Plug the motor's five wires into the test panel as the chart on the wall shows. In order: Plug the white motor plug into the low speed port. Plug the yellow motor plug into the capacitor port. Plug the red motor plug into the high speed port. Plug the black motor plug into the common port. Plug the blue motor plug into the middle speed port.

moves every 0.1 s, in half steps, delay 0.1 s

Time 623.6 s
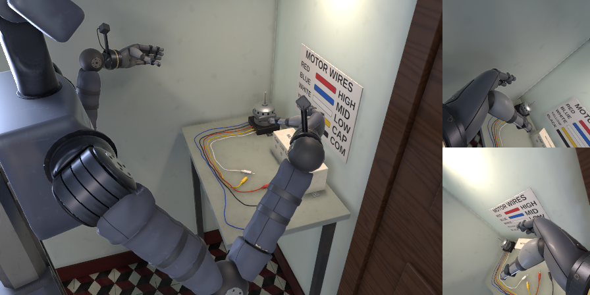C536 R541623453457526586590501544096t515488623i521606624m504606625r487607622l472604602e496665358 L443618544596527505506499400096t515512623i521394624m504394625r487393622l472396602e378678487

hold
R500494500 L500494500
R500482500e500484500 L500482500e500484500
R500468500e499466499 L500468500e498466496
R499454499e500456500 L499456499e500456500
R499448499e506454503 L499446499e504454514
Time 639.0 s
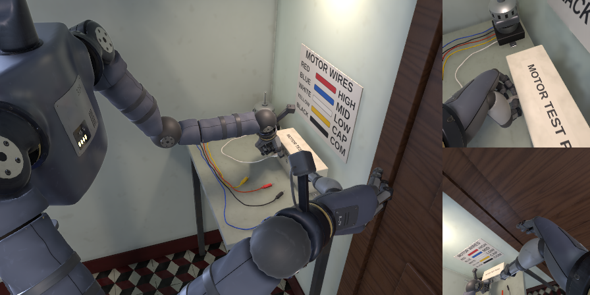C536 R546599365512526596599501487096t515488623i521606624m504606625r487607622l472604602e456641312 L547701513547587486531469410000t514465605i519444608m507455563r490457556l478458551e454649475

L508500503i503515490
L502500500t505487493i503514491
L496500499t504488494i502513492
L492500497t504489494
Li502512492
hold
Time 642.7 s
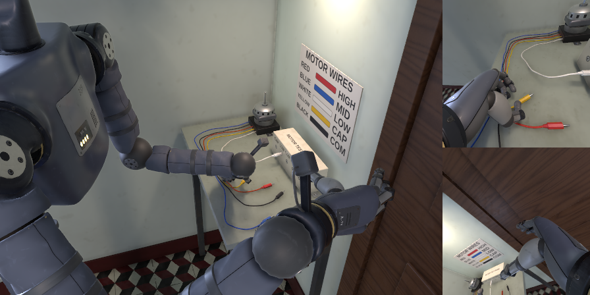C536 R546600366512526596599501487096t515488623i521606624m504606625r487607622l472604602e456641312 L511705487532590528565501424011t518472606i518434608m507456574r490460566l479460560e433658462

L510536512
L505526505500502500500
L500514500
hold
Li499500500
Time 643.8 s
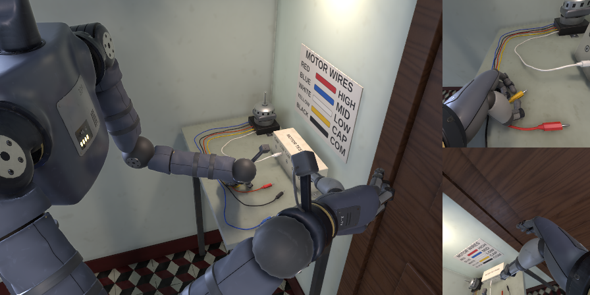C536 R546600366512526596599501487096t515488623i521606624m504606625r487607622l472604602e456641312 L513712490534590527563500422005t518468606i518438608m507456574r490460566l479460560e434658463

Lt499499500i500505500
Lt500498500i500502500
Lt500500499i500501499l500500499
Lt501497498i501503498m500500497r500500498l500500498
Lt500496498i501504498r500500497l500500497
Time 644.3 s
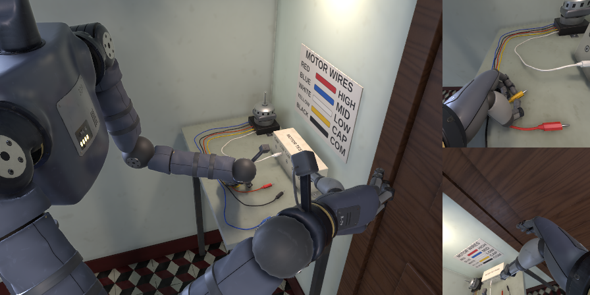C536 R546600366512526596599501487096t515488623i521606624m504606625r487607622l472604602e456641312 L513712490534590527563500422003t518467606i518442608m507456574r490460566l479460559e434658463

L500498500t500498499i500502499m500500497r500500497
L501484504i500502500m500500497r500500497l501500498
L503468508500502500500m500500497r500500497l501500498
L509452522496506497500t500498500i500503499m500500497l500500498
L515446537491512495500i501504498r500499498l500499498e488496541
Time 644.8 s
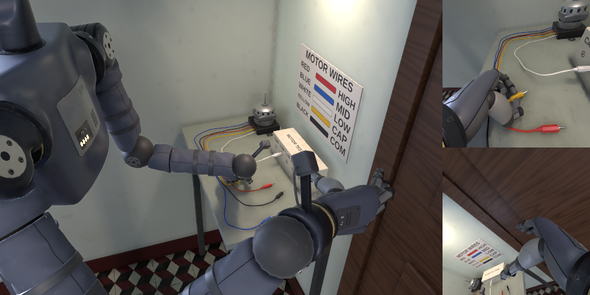C536 R546600366512526596599501487096t515488623i521606624m504606625r487607622l472604602e456641312 L514707491534590526562499422001t518466605i518442608m507456569r490460561l479460556e434658464

L520456554487518494500e486494555
L525474564483524491500e486492557
L527486567483526491500e486490557
L527490567483524491500m500500499e490486555
L531492567483524491500
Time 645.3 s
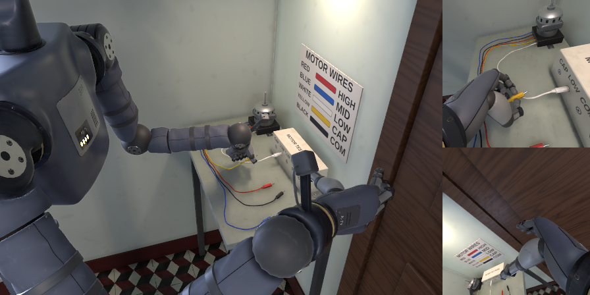C536 R546600366512526596599501487096t515488623i521606624m504606625r487607622l472604602e456641312 L520699506543590506545484412001t518466606i519443608m507456567r490459560l479459554e431656478

L532498567483524489500t500496498i500504498r499499499l500500499
L540508558485520492500t501496498m500500498r499499498
L546518545489514494500t501495498i501505498l500499498
L542518528t501495498i501506497m500499497r500499498
L530514513500502498500t501494498r500499498l500499498
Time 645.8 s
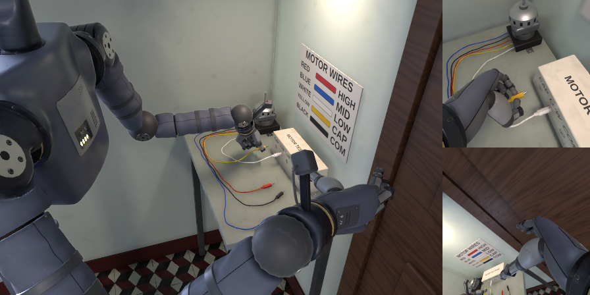C536 R546600366512526596599501487096t515488623i521606624m504606625r487607622l472604602e456641312 L531700520549586486527469409001t518466606i519443608m507456565r490458558l478459553e434651489

L516508502
Lt501496499i501504498
L500498500500500500500t500498499i500503498m500500501l501501500
Lm500501502r500500501l501501501
L500500500500502500500r500501502l501501502
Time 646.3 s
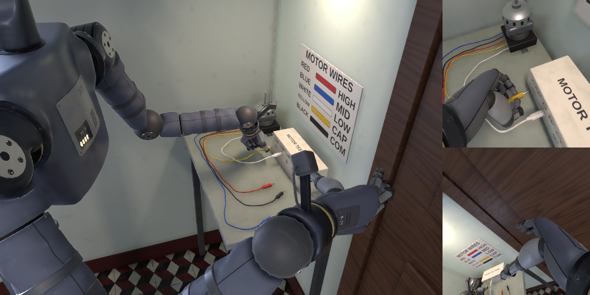C536 R546600366512526596599501487096t515488623i521606624m504606625r487607622l472604602e456641312 L535702521549586485527469409002t518466606i518443608m507455564r490457556l478459551e438650489

L504498501500510500500m500501502r500501502
L508496503500516500500
L510498503500512500500
L510498503
L510500501
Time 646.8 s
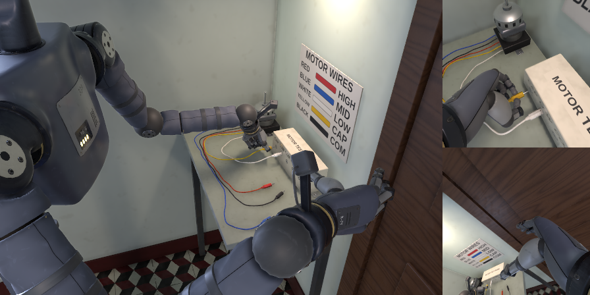C536 R546600366512526596599501487096t515488623i521606624m504606625r487607622l472604602e456641312 L536701522548586481519469407001t518466606i518443608m507456566r490458559l479459553e438649491

L510500501
L510500501
L508498503
L506498503
Lr500500501l500500501
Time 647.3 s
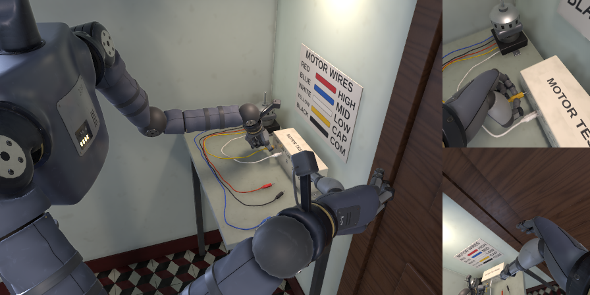C536 R546600366512526596599501487096t515488623i521606624m504606625r487607622l472604602e456641312 L538701522548586481519469407001t517466606i518443608m507456566r490458559l479459553e441649491

Lt501497499i501504498
Lt501496498m500499499r500499499l500500499
Lt501494497i501506497
L506500501t502489495i502510494
L510500501t502485492i503515491m500500499r500500499
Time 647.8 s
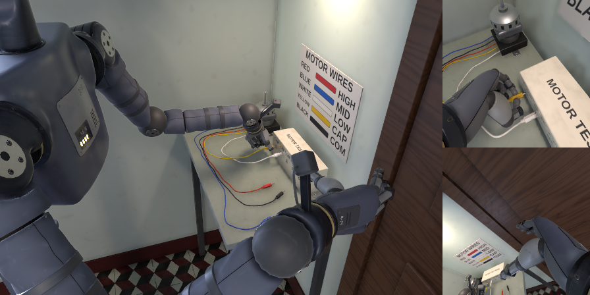C536 R546600366512526596599501487096t515488623i521606624m504606625r487607622l472604602e456641312 L539701523548586481519469407001t518465606i518443608m507455565r490458558l478459553e441649491

L516500502m500500498r500500499l500499499
L519500505t502485492i503516490r500499498
L521498505
L523498505t504485492
L523498505
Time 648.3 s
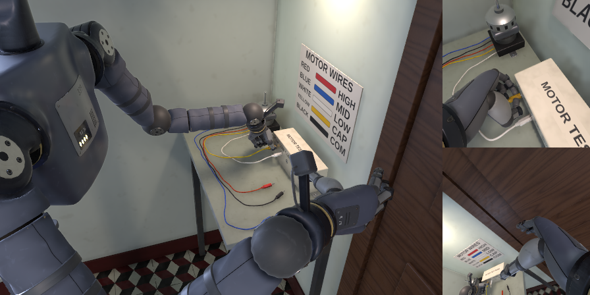C536 R546599366512526596599501487096t515488623i521606624m504606625r487607622l472604602e456641312 L542702523548586481519469407000t517464606i519443608m507455563r490457556l478458551e445647490

L519498505
L518498505
L519498505
hold
hold
L512498504t501492496i501508495
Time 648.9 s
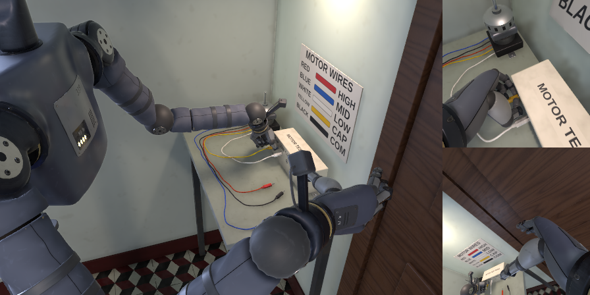C536 R546599365512526596599500487096t515488623i521606624m504606625r487607622l472604602e456641312 L543702524547586482520469407000t517465606i519444608m507455563r490457556l478458551e447647490

L506498503t501500500i500501500e497496510
L502500500500502500500t500502500i500499500e495498509
L498500500t500503500i500497500
L494502497500500500500t500504501i500496500
L490502497500498500500
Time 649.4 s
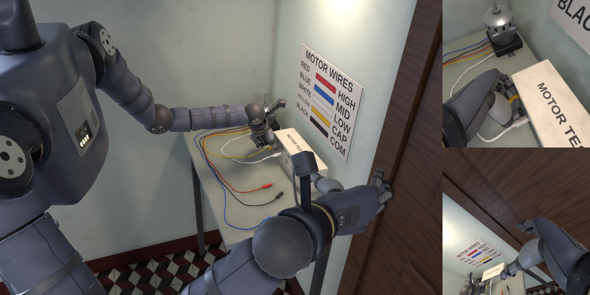C536 R546600366512526596599501487096t515488623i521606624m504606625r487607622l472604602e456641312 L543701524548586482519469407004t517467606i519441608m507455563r490457556l478458551e446647491

L483502493500496500500t500501500i500497500m500500501r500501501l500500501
L477500493500494500500t500499500m500501505r500502503l501502504
L473498492500492500500m500500506r500503504l500501503
L475500494500492500500i499499500m499500506r500502506l501502505
L481500495500494500500m499500506l500500503
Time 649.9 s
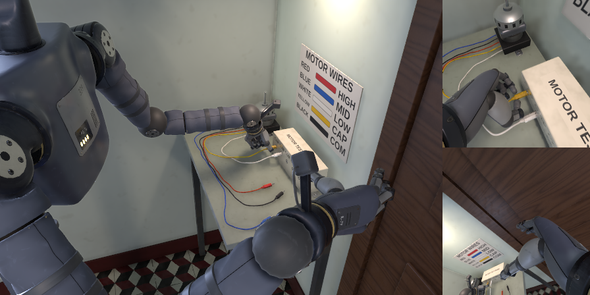C536 R546600366512526596599501487096t515488623i521606624m504606625r487607622l472604602e456641312 L537701522549586484524470408006t517468606i518438608m507456568r490459560l478460555e441649490

L488500496t501500500r500500504
L494500497r500500502l500500502
Lm500500502r500500502
Lr500500502
Li500501500
Lt500496500i501504500l501501501
Lt500495500i501505500
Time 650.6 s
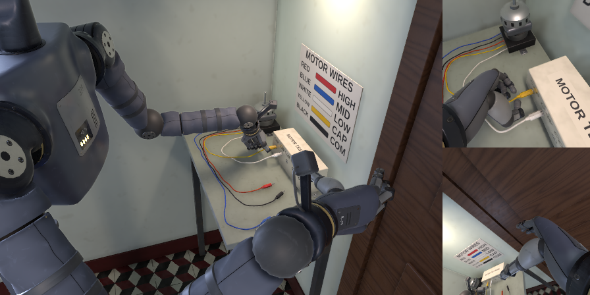C536 R546600366512526596599501487096t515488623i521606624m504606625r487607622l472604602e456641312 L535702521549586485526469408006t518469606i518437608m506457574r490460566l478460559e438650489

Li501505500
Li500505500
Li500505500
Lt500499500i501505500
Lt500498500i501505499
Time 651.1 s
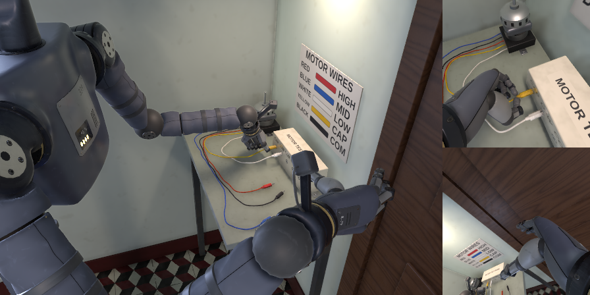C536 R546600366512526596599501487096t515488623i521606624m504606625r487607622l472604602e456641312 L535702521549586485526469408000t518464607i519444608m506457574r490460566l479461560e438650489

Lt500497500i500501500
Lt500499498i500504498
Lt501496497i501506497m500500498r500500498l500499498
Lm500500497
L506500501r500500497
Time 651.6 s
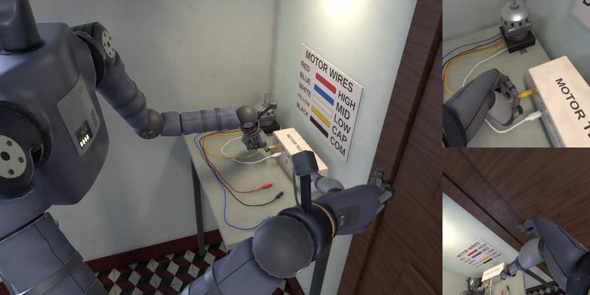C536 R546600366512526596599501487096t515488623i521606624m504606625r487607622l472604602e456641312 L535702521549586485526469408000t518463606i519447608m506457574r490460566l479461559e438650489

L512500502t500495498i501506497m500500498l500500498
L518498505i501507496m500500498r500499498
L521498505t501494497m500500497r500499498l500500498
L525498506500500498500t502493497i501508495
L529496506r500499498
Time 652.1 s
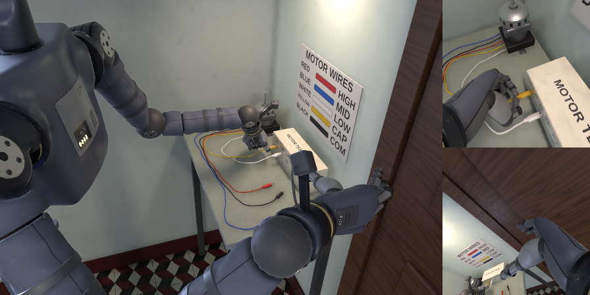C536 R546599366512526596599501487096t515488623i521606624m504606625r487607622l472604602e456641312 L536702522548586485526469408000t516463606i519447608m506456570r490459562l479460556e441649489

L531496509t503492497i502509495m500500499l500499499
L535496507
R510504501 L535496507t503490496m500500499r500500499l500499499
Li502510494m500500499
R512506504
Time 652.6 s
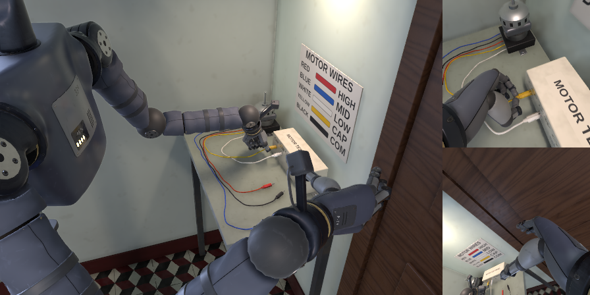C536 R545599365512526596599500487096t515488623i521606624m504606625r487607622l472604602e456641312 L536702522548586486527470409000t516463605i519447608m506456568r490458560l478459555e442649489

Lt503489495i502511494m500499498r499500499l501500499
L533496507
L523496506t503487494i502512493r500499498l500500498
R511506506 L510498503i502513492m500500498r500499498
L502500500m500500498r500499498l500499498
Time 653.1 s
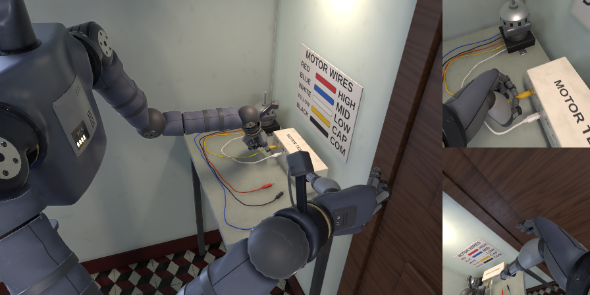C536 R545599365512526596599500487096t515488623i521606624m504606625r487607622l472604602e456641312 L536702522549586486527470409000t516463605i519447608m506455566r490458559l478459553e441649489

R506502503 L496502497t503488494i502512492m500500498r500499498
L496500497
L496500499t503489494i502512492
R500500502 Lt502493497i501509495m500500499
Lt501496498i501506497l500500499
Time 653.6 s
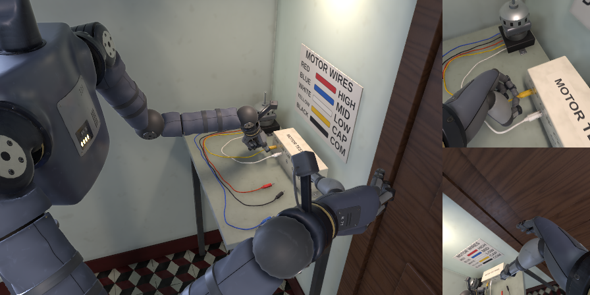C536 R547600365512526596599501487096t515488623i521606624m504606625r487607622l472604602e456641312 L536702522550586485526469408000t517462606i519447608m506455563r490457556l478458551e439650489

Lt501495498
Lt501497498i500502497m500500502r500501501l500501501
Lt500503501i499495499m500502507r500504504l500501503
R498498498 L498502498t500506501i499490499m500500508r500502508l501502507
Lt499507502i498489501m500499507r500501507l501501505
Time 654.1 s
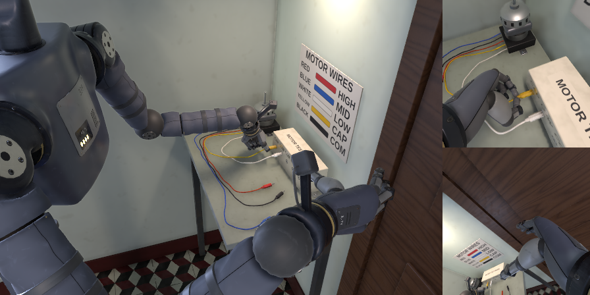C536 R547600366512526596599501487096t515488623i521606624m504606625r487607622l472604602e456641312 L535702522549586485526469408000t518464606i519447607m506456565r490459558l478459552e439650489

Lt500506500m500500502r500500505
L502498500t500502499i499498500m500500502l500500502
Lt500500499m500500502r500500502
L500496500
L497486495t500499500m500500502l500500501
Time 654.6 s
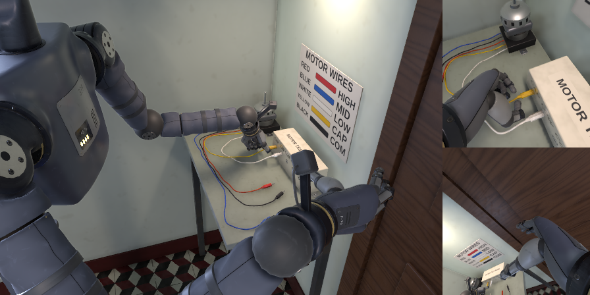C536 R546599366512526596599501487096t515488623i521606624m504606625r487607622l472604602e456641312 L535702522549586485526469408009t518470607i518436608m506456572r490460565l478460558e438650489

R500500500 L492476487e489500504
L487478462504498501500e485506494
L485486439508496503500l501501501
L484498419514492504500
L485504411518490505500
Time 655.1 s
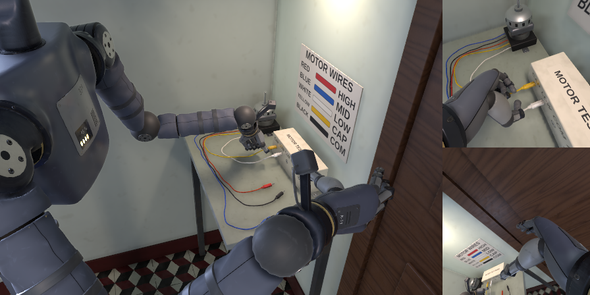C536 R546599366512526596599501487096t515488623i521606624m504606625r487607622l472604602e456641312 L533698516549586488527471408008t518469607i518437608m506456574r490460566l478460559e436652487

L485510409521490507500
L485510411523488507500e510512445
L487510413521488507500e515508454
L488510419517490507500e519502468
R500500500 L490510434514494504500e516500476
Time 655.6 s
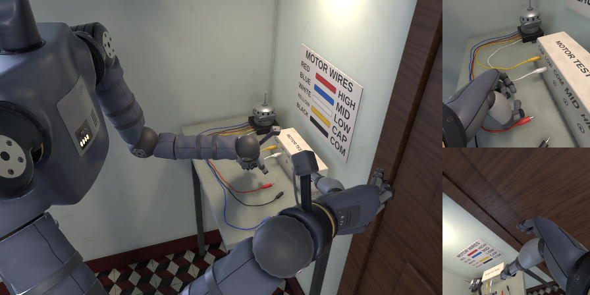C536 R546600366512526596599501487096t515488623i521606624m504606625r487607622l472604602e456641312 L528700490544589511538492408008t518469607i518437608m506456574r490460566l479461560e437656472

L493506454508496503500
L496504475504498503500
hold
hold
hold
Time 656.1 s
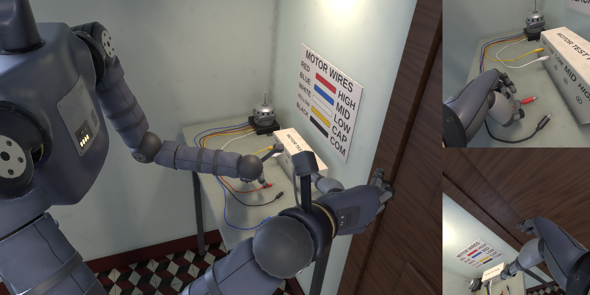C536 R546600366512526596599501487096t515488623i521606624m504606625r487607622l472604602e456641312 L526701480541589519542500409008t518469607i518437608m506456574r490460566l479461560e440656467

hold
L508510503498502500500t500503500i500497500
L517522509
L523534511500504500500
L523540509500504500500
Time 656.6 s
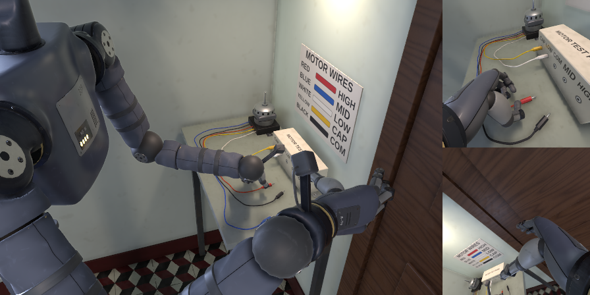C536 R546600366512526596599501487096t515488623i521606624m504606625r487607622l472604602e456641312 L528704481541589518541500409011t518471606i518434608m506456574r490460566l479461560e441656467

L515536506
L506524503
L500512500
hold
hold
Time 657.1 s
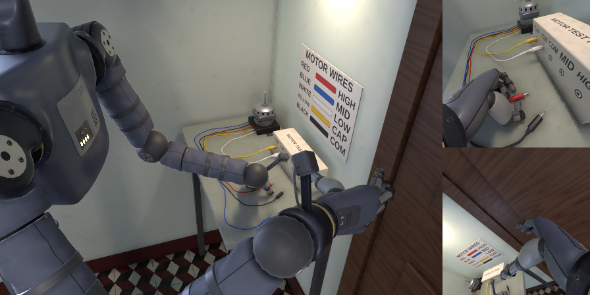C536 R547600366512526596599501487096t515488623i521606624m504606625r487607622l472604602e456641312 L532712482541589517539500408012t518472606i518434608m506456574r490460566l479461560e444655466

hold
Lt500495500i500505500
hold
Li501505500
Li501505500
Li501505500
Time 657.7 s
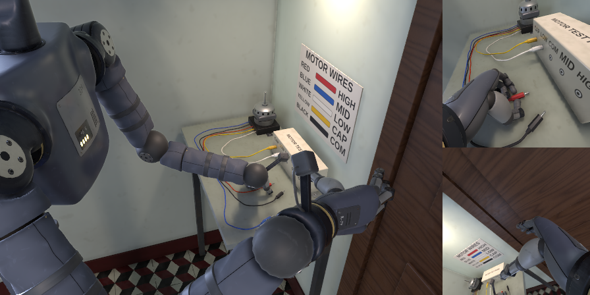C536 R546600366512526596599501487096t515488623i521606624m504606625r487607622l472604602e456641312 L532712482541589517539500408005t518467606i518439608m506456574r490460566l479461560e444655466

Lt500499500i500505500
Lt500497500i500505500
Lt500500499i500501499
Lt500497498i500503498m500500498r500500498l500499498
Lt500495496i501505496m500500497r500500497l500500497
